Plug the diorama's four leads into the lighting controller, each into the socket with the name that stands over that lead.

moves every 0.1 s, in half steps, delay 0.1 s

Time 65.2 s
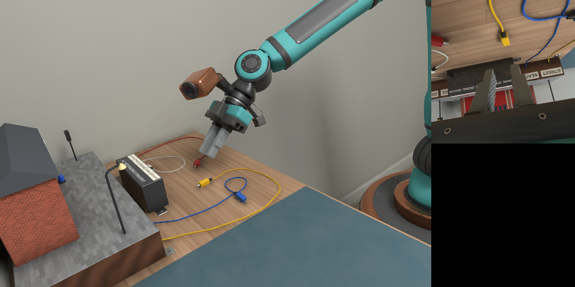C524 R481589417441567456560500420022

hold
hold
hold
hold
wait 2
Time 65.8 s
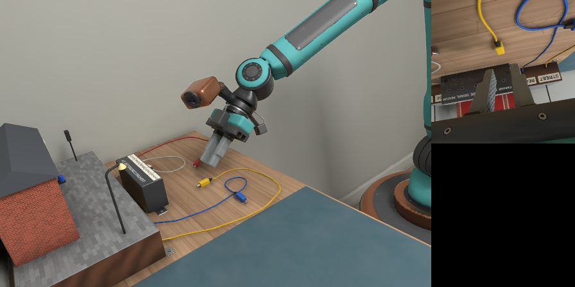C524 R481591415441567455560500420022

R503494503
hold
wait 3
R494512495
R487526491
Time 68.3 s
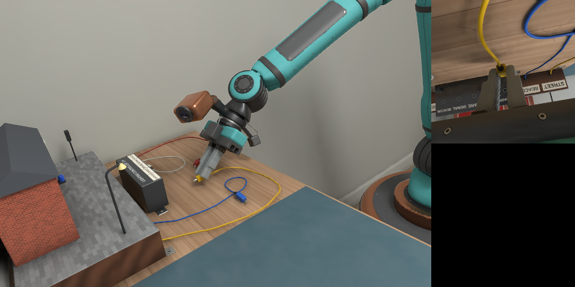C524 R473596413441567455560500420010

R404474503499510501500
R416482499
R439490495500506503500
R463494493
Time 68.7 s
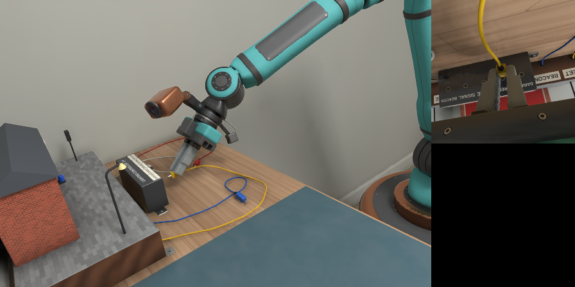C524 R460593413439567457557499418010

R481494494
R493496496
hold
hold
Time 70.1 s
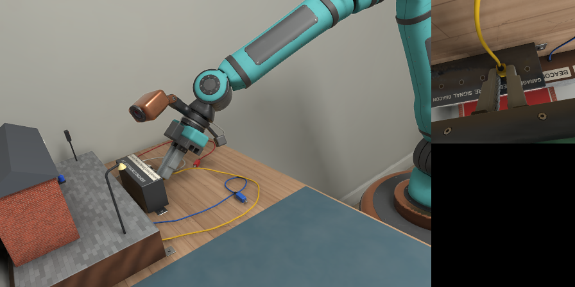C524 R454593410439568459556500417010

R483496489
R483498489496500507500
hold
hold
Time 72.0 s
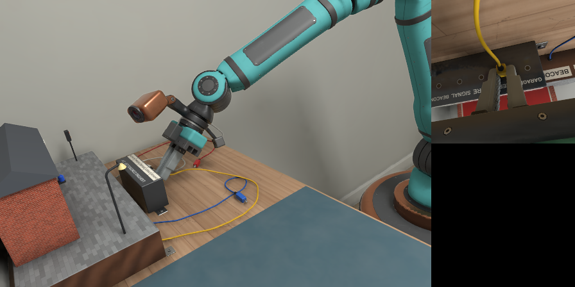C524 R453593409439567458557500418010

hold
hold
hold
hold
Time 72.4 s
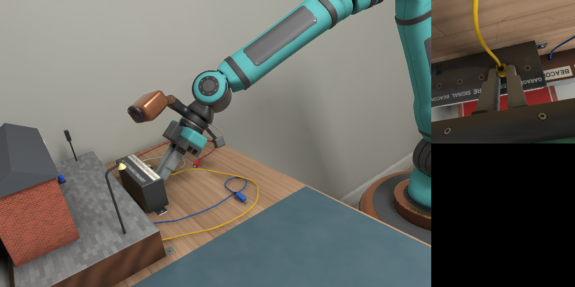C524 R453593409438567459556500417010

hold
hold
R503496503500498500511
hold
hold
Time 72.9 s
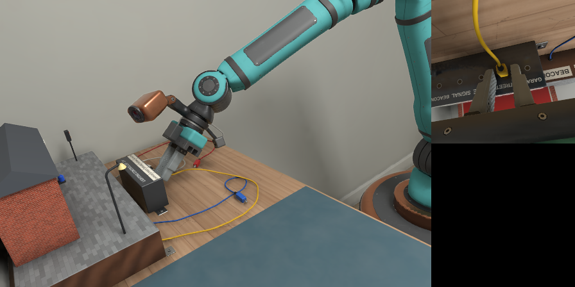C524 R453593409439567458556500417021

hold
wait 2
R510478507
R517462514500498500500
R531454534500488500500
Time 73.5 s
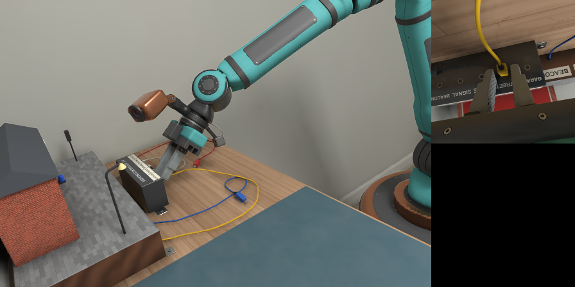C524 R454591410439567458557500418021

R540458554500474500500
R543474568500462500500
R545486572499456501500
R543496574497454500500
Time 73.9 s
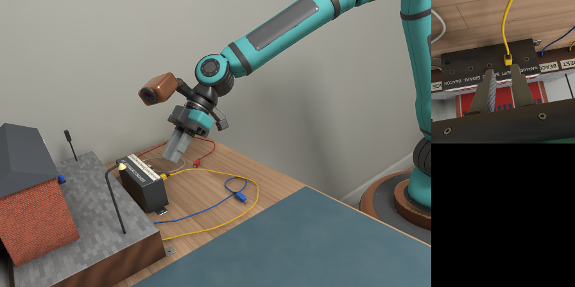C524 R460586418445567450568500426021

R543498574499452499500
R542502575499452499500
R542508575500452500500
R541516574500454500500
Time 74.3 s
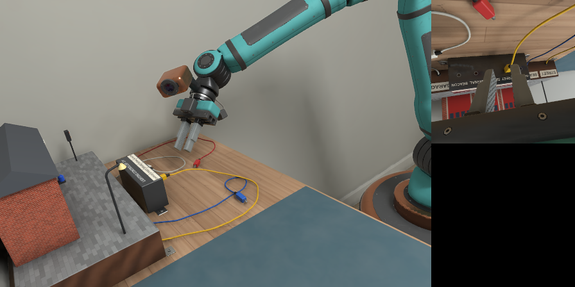C524 R466587430460567437585500447021

R539522569500456500500
R532522557501464499500
R524518542501474499500
R515510525501484499500
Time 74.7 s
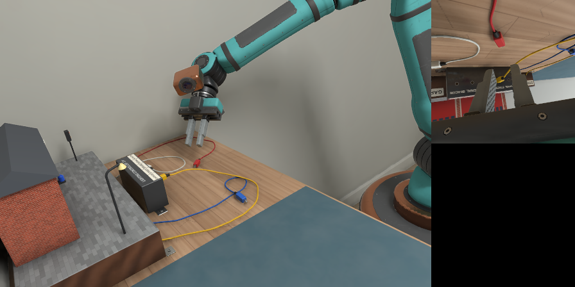C524 R472590441476567430595501468021

hold
hold
hold
hold
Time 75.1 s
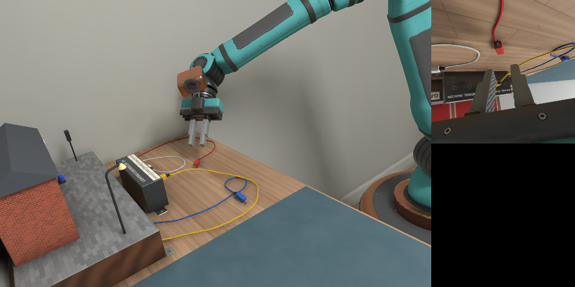C524 R473591443480567429596500473021

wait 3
R501498499
hold
hold
R498512493
R495528485500498500500
R494542478
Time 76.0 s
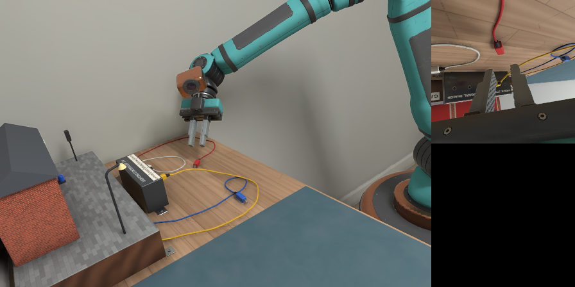C524 R473592442480567429596500473021

R494548478
R497542483
R501534490
R501520496
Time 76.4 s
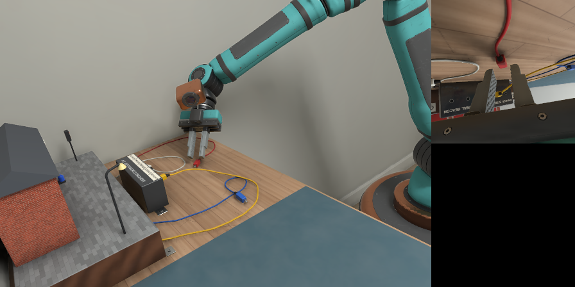C524 R471600439480567429596500473021

hold
hold
R501498501500500500478
hold
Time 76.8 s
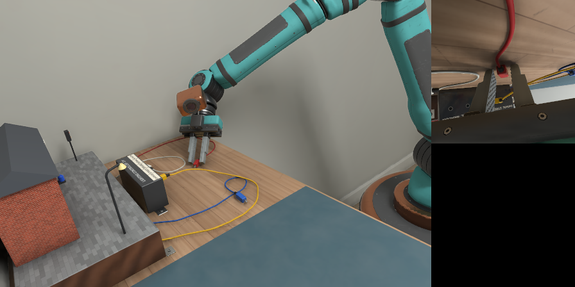C524 R471602438480567429596500473021

hold
hold
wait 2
R501478501
R499458499500504500500
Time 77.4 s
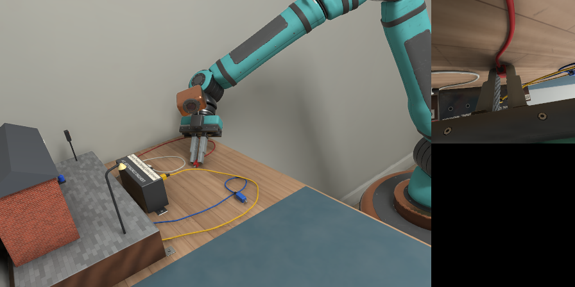C524 R471602438480567429596500473010

R486450492500514500500
R471456484499528501500
R458472477499540501500
R451482476499546501500
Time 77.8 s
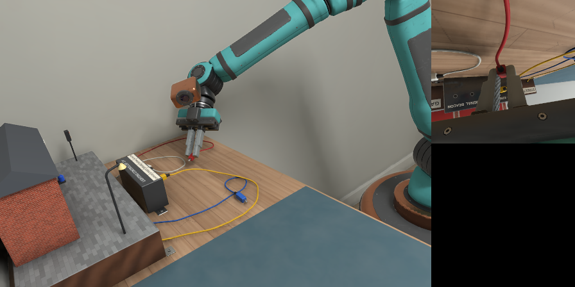C524 R467595436472567431592500462010

R448490473499548501500
R448492473499550501500
R448494473501550501500
R448494473501550501500
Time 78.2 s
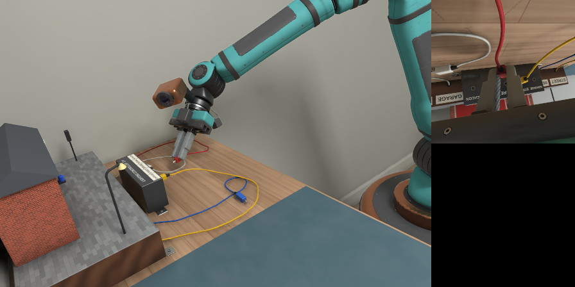C524 R459594432455567441579499439010

R450492475501548501500
R453494478500544503500
R457494479500536503500
R464496480500524503500
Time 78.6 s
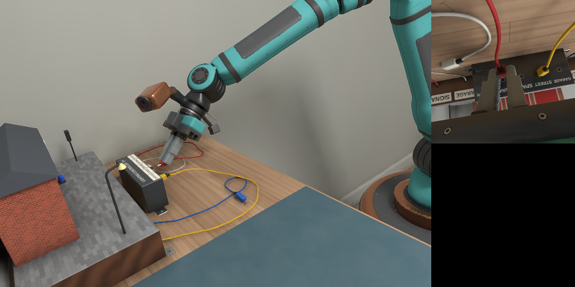C524 R451594428441567455561500421010

R474496484499514501500
R484496491
R493496496
R499496499500500500500
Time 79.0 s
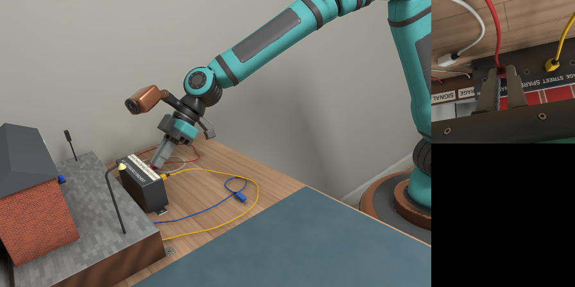C524 R447594426438567458556500417010

hold
hold
hold
R500496500
R496496499
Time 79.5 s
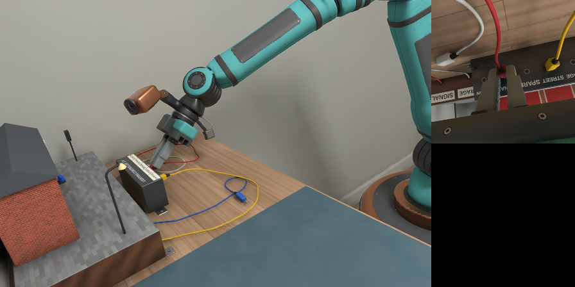C524 R446594425439567458556500417010

R490498496
R486498492
R481498488
R477496484499500501500
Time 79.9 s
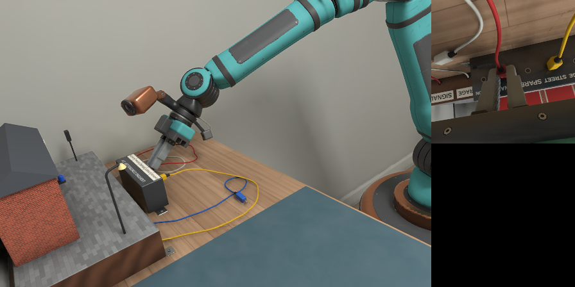C524 R445594424439567458556500417010

R475496482
R477498484497500506500
hold
hold
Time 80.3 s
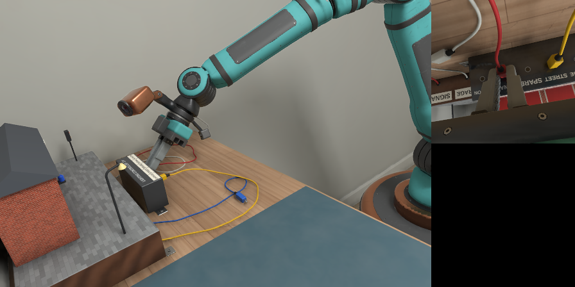C524 R444593424440568458557499418010

R480498487
hold
hold
hold
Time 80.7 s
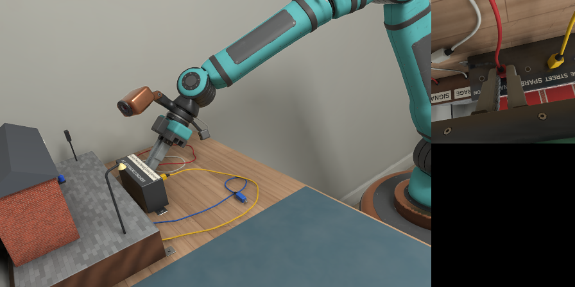C524 R444593424440568458557500418010

hold
hold
R481498488
R480498487496502507500
hold
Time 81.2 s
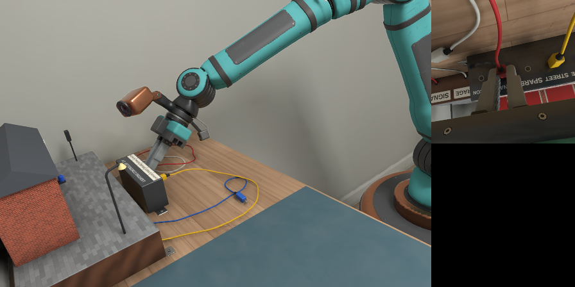C524 R443593423440568458557499418010

hold
R480498487
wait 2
R491498495499502504500
R500498500500502503500
R503498503
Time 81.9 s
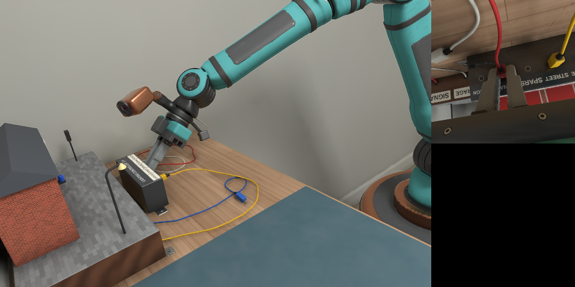C524 R443593423439567457557499418010

hold
hold
R503496500500500500500
hold
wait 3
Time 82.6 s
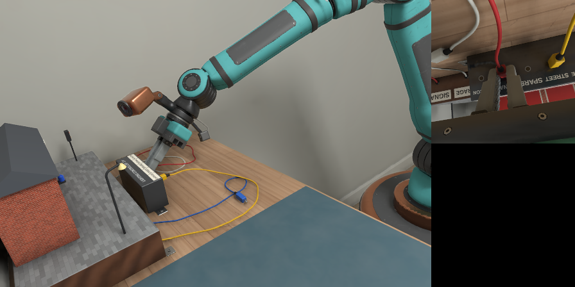C524 R443594423439567458556500417010

hold
R503498503500500500511
hold
hold
R503496500
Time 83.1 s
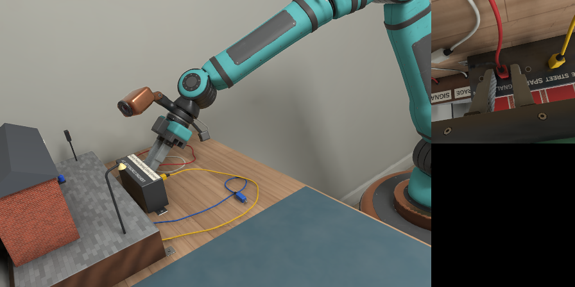C524 R443594424439567458556500417021

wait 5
R503494503
hold
hold
R509480505
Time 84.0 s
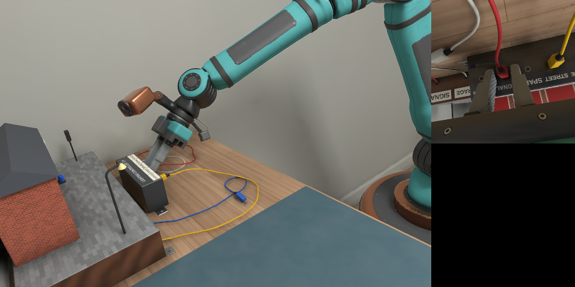C524 R444593424439567458556500417021

R513466509500502500506
R515454519500512500500
R511456527501524499500
R504470531503534497500
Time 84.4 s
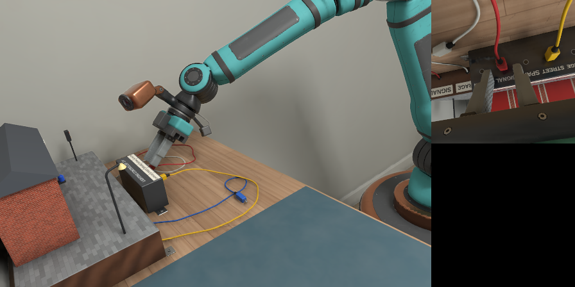C524 R445589425437567460554500416027

R498482528503540497500
R492492529503544497500
R491498527501546499500
R490498529500546497500
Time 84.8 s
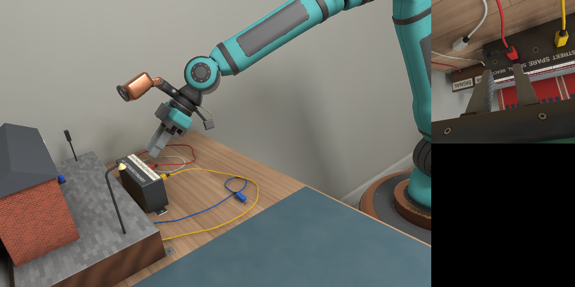C524 R445586430432569475534500406027

R490498529500546497500
R491498527500546497500
R490502529501546499500
R491506530501546499500
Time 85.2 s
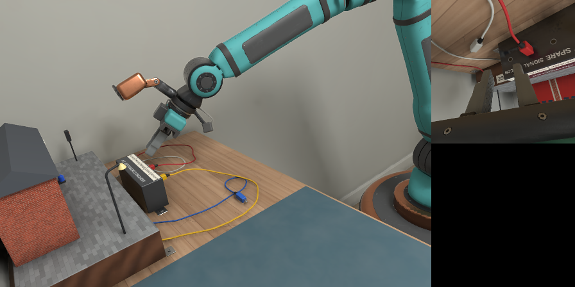C524 R443587434429570493509499400027

R491510530501546499500
R492514529500544497500
R492516526500542497500
R494514521500534497500
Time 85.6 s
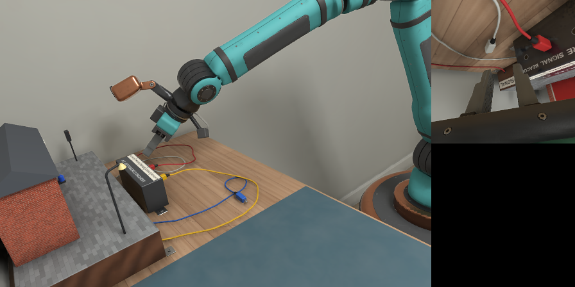C524 R441589438430571509487500401027

R496510516500524500500
R499504510500514500500
hold
hold
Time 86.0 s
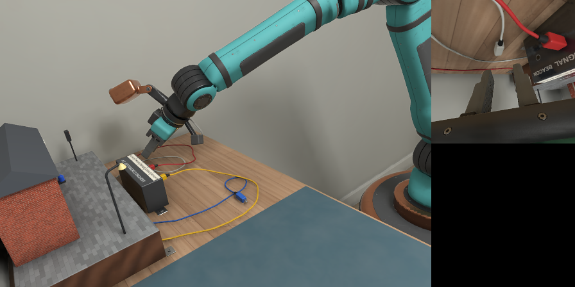C524 R440591441433572520471500404027

hold
hold
R494512503
R486528506
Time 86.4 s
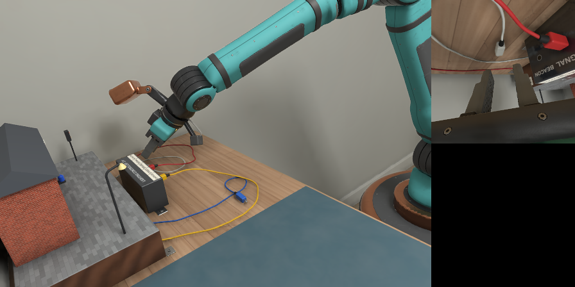C524 R440591441434572521470500405027

R480542509
R480546509
R488540507
R493532504
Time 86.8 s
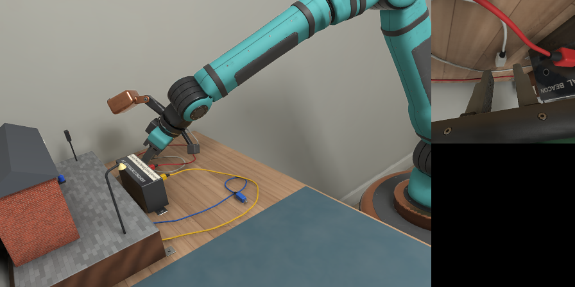C524 R436599442434572521470500405027

R497520503
hold
hold
R501498501500498500472
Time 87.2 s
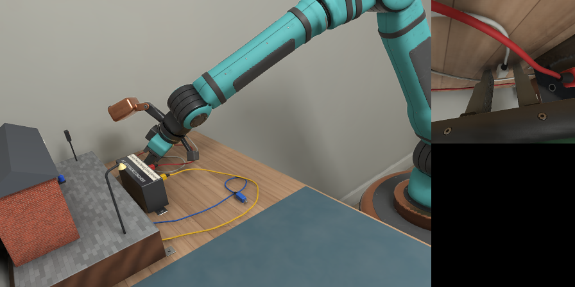C524 R436602442434572521470500405027

hold
hold
hold
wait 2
R507478504
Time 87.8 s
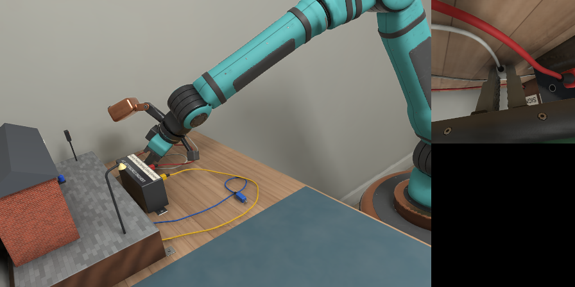C524 R436602442434572520471500404011

R510456507
R517428508
R523414505500496500500
R532424486500484500500
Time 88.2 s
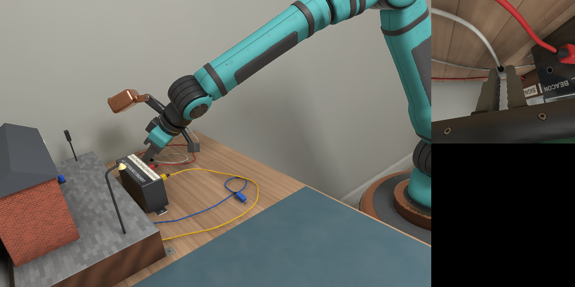C524 R438594443434572520471500404011

R540442466500472500500
R546468448500460500500
R547486438499456501500
R549496433499454501500
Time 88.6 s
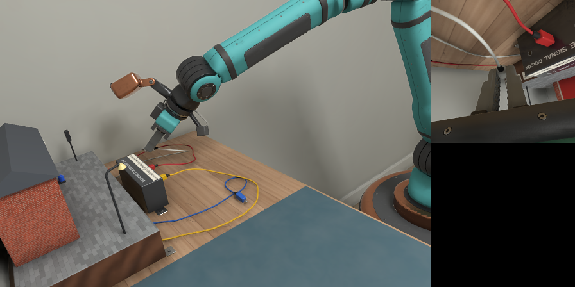C524 R444587436431572507490500401011

R549498430499452501500
R549498430500452500500
R549498430499452499500
R549498430499452499500
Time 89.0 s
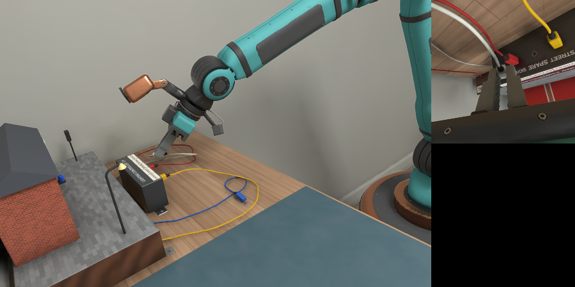C524 R452587425431572489516501401011

R549498430499452499500
R549498433499452501500
R549498433499454501500
R542508438497458500500
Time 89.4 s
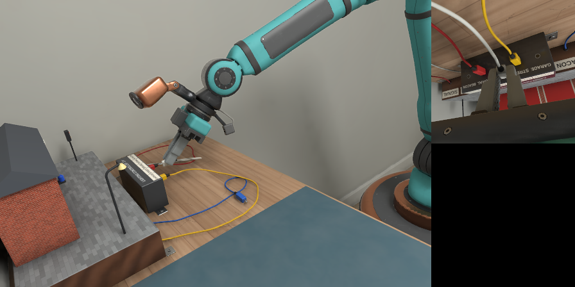C524 R458587415436572474539501408011

R532522442499464499500
R514532458499474499500
R499534472
R492522485
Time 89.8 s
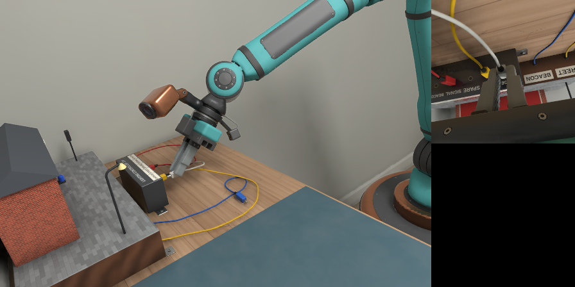C524 R463592406442572461556500417011

R491510492
R496500496
hold
hold
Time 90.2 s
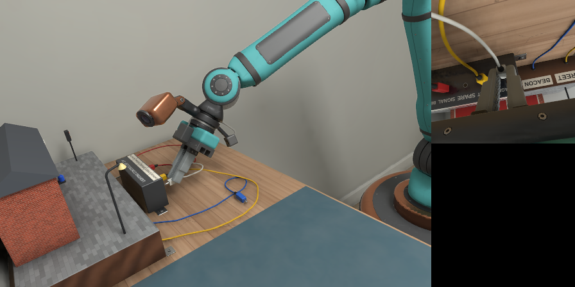C524 R461593405443572461557500418011

hold
R499498499500502500500
R494498495500504500500
R488498492
R487498491
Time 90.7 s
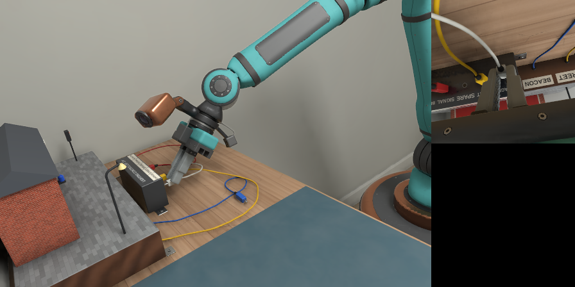C524 R460594404442572462555500417011

R481496488499502501500
R477496484
R474496484497500506500
R477498484
